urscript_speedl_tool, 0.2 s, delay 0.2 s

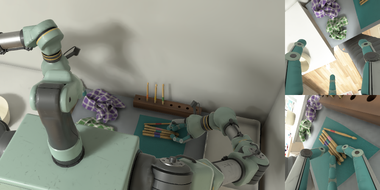R 131 1172 804, -76 62 20, 60 79 -15, 24, tips 0 -20 146, 17 10 146, -17 10 147. L -279 889 787, 0 100 0, 97 0 -24, 142, tips 0 82 147, 71 -41 147, -71 -41 147. Camera 1205, 0 76 65, 100 0 0

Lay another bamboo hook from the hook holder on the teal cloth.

speedl(in_tool([0.001, -0.060, -0.065, 0.00, 0.00, 0.00]), a=5) # right
rq_move(211) # right
set_thumb([0.000, 0.000, 0.000]) # right
set_index([0.000, 0.000, 0.000]) # right
set_middle([0.000, 0.000, 0.000]) # right
speedl(in_tool([0.000, 0.000, 0.000, 0.00, 0.00, 0.00]), a=5) # left
rq_move(0) # left
set_thumb([0.000, 0.000, 0.000]) # left
set_index([0.000, 0.000, 0.000]) # left
set_middle([0.000, 0.000, 0.000]) # left
